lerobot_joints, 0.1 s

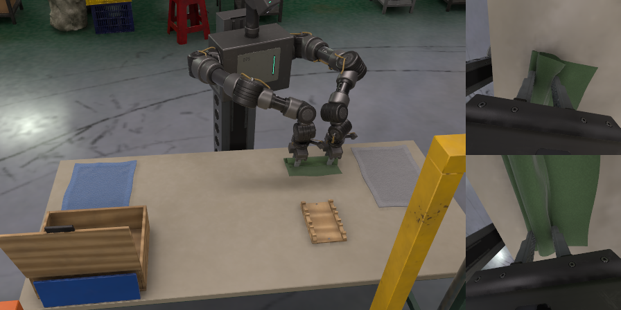R joints 100 -4 -116 73 -65 33 97, 510 10 26, -26 9 -96, 92 -29 -28, 31. L joints 103 4 -127 72 -70 35 46, 554 148 25, -26 8 -96, 92 -29 -27, 31. Torso joints 640. Base. Camera 1757 -858 1259, -71 32 -63, 40 92 1
{"right_j1.pos": 100.2, "right_j2.pos": -4.4, "right_j3.pos": -116.2, "right_j4.pos": 72.9, "right_j5.pos": -64.7, "right_j6.pos": 33.2, "right_j7.pos": 97.3, "right_grip.pos": 28, "left_j1.pos": 103.3, "left_j2.pos": 4.5, "left_j3.pos": -127.4, "left_j4.pos": 72.0, "left_j5.pos": -70.3, "left_j6.pos": 35.2, "left_j7.pos": 46.1, "left_grip.pos": 28, "t1.pos": 640.2, "forward.pos": 0.0, "left.pos": 0.0, "turn_left.pos": 0.0}

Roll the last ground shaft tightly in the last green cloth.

{"right_j1.pos": 100.1, "right_j2.pos": -3.6, "right_j3.pos": -114.7, "right_j4.pos": 75.5, "right_j5.pos": -64.7, "right_j6.pos": 31.9, "right_j7.pos": 99.1, "right_grip.pos": 19, "left_j1.pos": 103.6, "left_j2.pos": 5.7, "left_j3.pos": -126.4, "left_j4.pos": 74.9, "left_j5.pos": -70.7, "left_j6.pos": 34.4, "left_j7.pos": 47.5, "left_grip.pos": 19, "t1.pos": 640.5, "forward.pos": 0.0, "left.pos": 0.0, "turn_left.pos": 0.0}
